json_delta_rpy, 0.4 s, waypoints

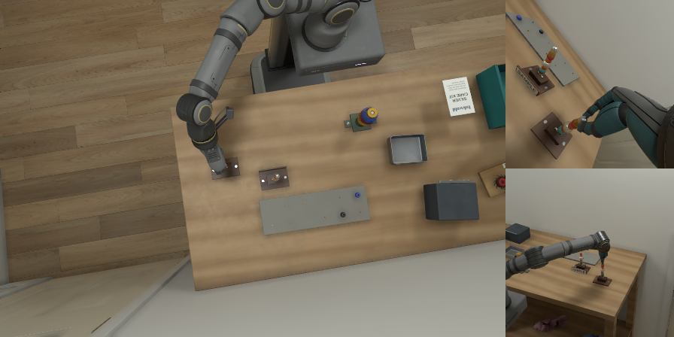R 457 -395 133, 0 0 -100, 99 12 0, 3, tips 12 28 105, 14 49 106, 6 38 58. Base. Camera 579 -324 1011, -11 2 -99, 16 99 0

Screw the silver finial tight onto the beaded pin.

{"arm": {"position": {"x": -0.1, "y": 0.1, "z": 0.2}, "grip": 0.12, "thumb": {"thumb_x": -0.3, "thumb_y": -4.2, "thumb_z": 0.1}, "index": {"index_x": -0.9, "index_y": 5.0, "index_z": 0.1}, "middle": {"middle_x": 0.0, "middle_y": 0.0, "middle_z": -0.8}}, "base": {"forward": 0.1, "left": 0.2, "turn_left": 0.0}}
